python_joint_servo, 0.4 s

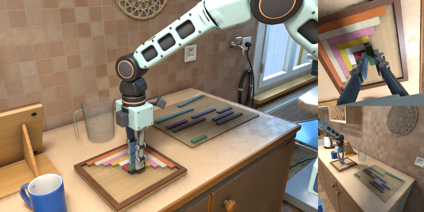R joints -51 49 -30 82 27 56 114, 520 311 59, 0 1 -100, -99 17 0, 17. Torso joints 437. Base. Camera 38 783 513, 59 -71 -39, -77 -64 -1
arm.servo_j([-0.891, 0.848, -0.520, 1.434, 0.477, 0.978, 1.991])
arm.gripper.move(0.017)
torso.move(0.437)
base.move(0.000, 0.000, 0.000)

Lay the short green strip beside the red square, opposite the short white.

arm.servo_j([-0.883, 0.867, -0.517, 1.434, 0.478, 0.962, 1.985])
arm.gripper.move(0.013)
